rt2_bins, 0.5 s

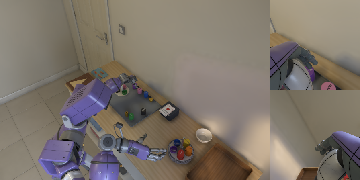R 469 -122 516, 60 63 -49, 74 -67 4, 96, tips 15 -12 123, 21 106 124, 4 106 125, -13 107 122. L 305 698 129, 47 9 -88, 19 -98 0, 72, tips 15 -3 124, 24 -90 126, 6 -90 126, -10 -40 66. Base. Camera 444 -614 1324, -8 72 -69, 100 9 -2

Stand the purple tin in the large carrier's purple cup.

0 128 128 128 128 128 128 0 128 128 128 128 128 128 128 128 128 128 128 128 94 170 103 128 126 164 63 128 128 128 128 128 128 128 128 128 128 128 128 128 128 128
